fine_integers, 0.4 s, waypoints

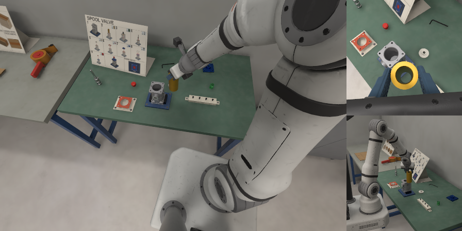R 454 303 263, 30 48 -82, 85 -53 0, 48. Camera -14 168 767, 45 13 -88, 28 -96 0
45395,30264,26289,-24018,-13398,-7533,4827

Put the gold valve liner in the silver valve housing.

42674,33528,25401,-23430,-14192,-7352,3836
